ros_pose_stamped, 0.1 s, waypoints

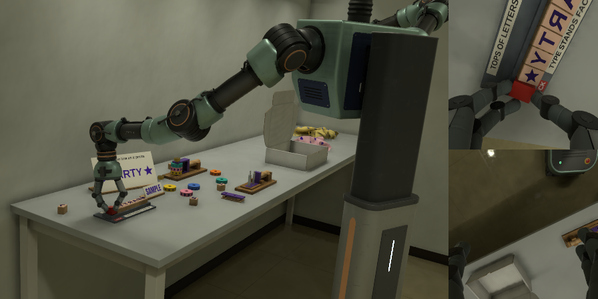R 447 -461 1158, 0 0 -100, 0 100 0, 126, tips 0 -75 146, 12 74 147, -12 74 147. L 484 530 803, -14 -5 -99, -71 -69 14, 15, tips 0 17 145, 12 -20 147, -12 -10 144. Base. Camera -899 1079 1346, 80 -56 -22, -56 -83 8
right_pose: {position: {x: 0.4473, y: -0.4614, z: 1.1579}, orientation: {x: 0.000, y: -1.000, z: 0.000, w: 0.000}}
right_gripper: {position: 0.1261}
right_thumb: {thumb_x: 0.0000, thumb_y: -0.0749, thumb_z: 0.1456}
right_index: {index_x: 0.0115, index_y: 0.0737, index_z: 0.1467}
right_middle: {middle_x: -0.0115, middle_y: 0.0737, middle_z: 0.1467}
left_pose: {position: {x: 0.4844, y: 0.5296, z: 0.8033}, orientation: {x: 0.917, y: -0.391, z: -0.055, w: 0.051}}
left_gripper: {position: 0.0151}
left_thumb: {thumb_x: 0.0000, thumb_y: 0.0170, thumb_z: 0.1447}
left_index: {index_x: 0.0115, index_y: -0.0204, index_z: 0.1471}
left_middle: {middle_x: -0.0115, middle_y: -0.0100, middle_z: 0.1442}
base: {forward: 0.0000, left: 0.0000, turn_left: 0.000}

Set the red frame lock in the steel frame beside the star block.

right_pose: {position: {x: 0.4472, y: -0.4618, z: 1.1577}, orientation: {x: 0.000, y: -1.000, z: 0.000, w: 0.000}}
right_index: {index_x: 0.0115, index_y: 0.0736, index_z: 0.1468}
right_middle: {middle_x: -0.0115, middle_y: 0.0736, middle_z: 0.1468}
left_pose: {position: {x: 0.4804, y: 0.5287, z: 0.7990}, orientation: {x: 0.920, y: -0.392, z: -0.007, w: -0.004}}
left_gripper: {position: 0.0013}
left_thumb: {thumb_x: 0.0000, thumb_y: 0.0088, thumb_z: 0.1413}
left_index: {index_x: 0.0115, index_y: -0.0083, index_z: 0.1431}
left_middle: {middle_x: -0.0115, middle_y: -0.0099, middle_z: 0.1442}
base: {forward: -0.0004, left: -0.0002, turn_left: 0.001}
